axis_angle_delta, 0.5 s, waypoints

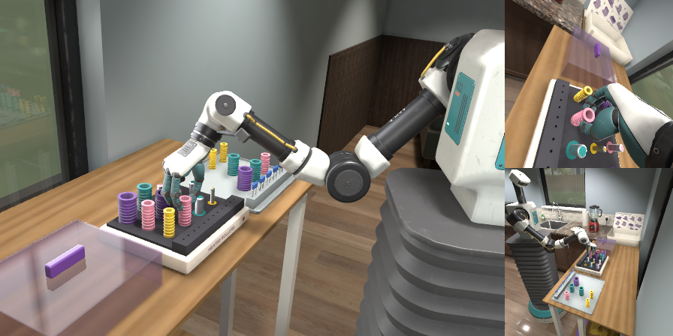R 569 -108 105, 0 0 -100, 66 75 0, 22, tips 15 27 124, 24 65 125, 6 63 125, -10 43 56, -22 42 51. Base. Camera 352 794 601, 7 -91 -40, -99 -11 7

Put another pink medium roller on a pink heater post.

position: 0.0 0.0 -0.3; rotation: 0.10 -0.97 -0.24 0.1; gripper: 3.7; thumb: 0.0 -0.8 0.0; index: 0.0 0.9 0.0; middle: 0.0 0.9 0.0; ring: 0.0 -0.2 0.4; little: 0.0 -0.1 0.4
base: 0.0 0.0 0.0
